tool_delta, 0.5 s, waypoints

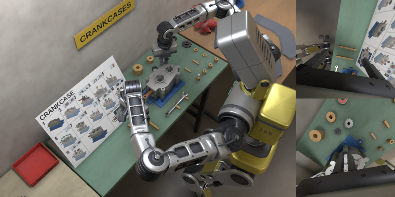R 71 1151 992, 0 100 0, 96 0 28, 12. L -58 1090 635, 0 100 0, -75 0 66, 110. Base. Camera 1282, 0 83 56, 100 0 0

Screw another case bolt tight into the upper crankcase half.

R500500500500500621510 L500500500 B500500500
